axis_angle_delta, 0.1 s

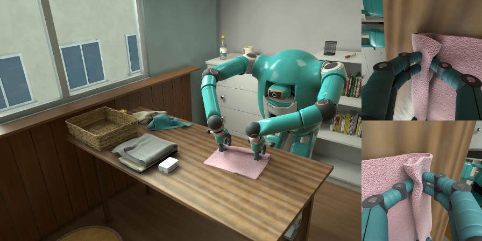R 446 -137 791, -57 -11 -82, -80 -14 58, 12, tips 0 -20 145, 12 9 147, -12 9 146. L 412 48 790, -57 -11 -81, 80 15 -58, 11, tips 0 21 145, 12 -7 146, -12 -7 147. Base. Camera 1603 653 1557, -66 -64 -40, -67 74 -6

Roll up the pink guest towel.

right position: 0.2 0.0 -0.1; rotation: 0.22 -0.98 0.00 9.8; gripper: 5.0; thumb: 0.0 -1.5 0.1; index: 0.0 2.6 0.0; middle: 0.0 2.6 0.0
left position: 0.2 0.1 -0.2; rotation: 0.21 -0.98 0.00 9.5; gripper: 4.9; thumb: 0.0 1.4 0.1; index: 0.0 -2.8 0.0; middle: 0.0 -2.5 -0.1
base: 0.0 0.0 0.0
